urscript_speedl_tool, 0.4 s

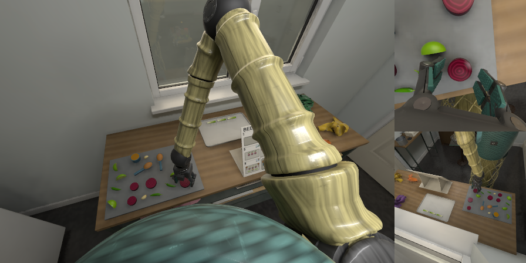R -66 766 344, 1 100 0, 97 -1 -24, 73. Base. Head -15 48. Camera 816, 0 74 67, 100 0 0

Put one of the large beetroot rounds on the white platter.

speedl(in_tool([0.001, -0.002, 0.047, 0.00, 0.00, 0.00]), a=5)
rq_move(88)
set_base([0.000, 0.000, 0.000])
set_head([0.00, 0.00])
